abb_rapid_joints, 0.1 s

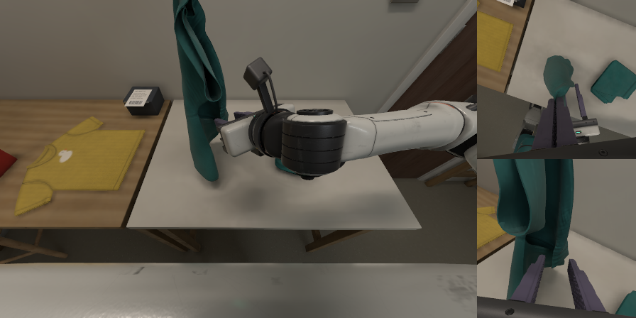R joints 81 29 -83 135 -150 83 77, 458 24 1013, 74 41 -53, 48 -88 0, 42. L joints 139 8 -109 52 -45 111 -107, 464 81 1247, 0 0 -100, 48 -88 0, 3. Torso joints 332. Base. Head 0 54. Camera 143 0 1290, 58 0 -81, 0 -100 0
T_ROB_R: MoveAbsJ [80.7,28.6,-83.1,135.3,-150.4,83.3,76.8], vmax, fine, tool0;
T_ROB_R: g_MoveTo 41.6;
T_ROB_L: MoveAbsJ [138.5,7.9,-108.8,52.3,-45.0,111.2,-106.5], vmax, fine, tool0;
T_ROB_L: g_MoveTo 2.7;
Set_torso [331.6];
Set_base [0.0,0.0,0.0];
Set_head [0.1,54.4];

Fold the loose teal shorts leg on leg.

T_ROB_R: MoveAbsJ [80.4,25.5,-84.4,133.0,-152.8,86.3,79.6], vmax, fine, tool0;
T_ROB_L: MoveAbsJ [138.6,7.8,-108.8,52.3,-45.0,111.2,-106.5], vmax, fine, tool0;
T_ROB_L: g_MoveTo 0.4;
